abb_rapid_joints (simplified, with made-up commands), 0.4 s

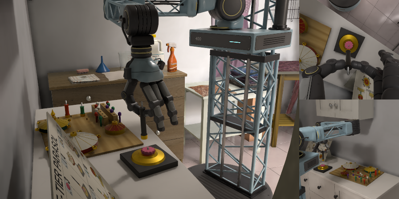R joints 28 89 85 99 -89 84 -29, 712 226 975, 0 1 -100, -17 99 1, 12, tips 0 -21 158, 30 94 177, 0 14 159, -30 95 176. Torso joints 646. Base. Camera 1204 898 1283, -58 -76 -30, -79 61 -2
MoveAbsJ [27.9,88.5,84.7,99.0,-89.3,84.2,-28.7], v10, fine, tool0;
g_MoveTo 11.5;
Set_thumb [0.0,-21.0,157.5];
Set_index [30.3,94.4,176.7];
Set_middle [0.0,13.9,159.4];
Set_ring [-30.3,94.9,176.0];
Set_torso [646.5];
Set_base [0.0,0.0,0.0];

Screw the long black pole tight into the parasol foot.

MoveAbsJ [30.5,89.2,83.1,105.4,-94.7,80.3,-24.5], v80, fine, tool0;
g_MoveTo 0.0;
Set_thumb [0.0,-16.0,155.4];
Set_middle [0.0,4.9,155.0];
Set_torso [638.8];
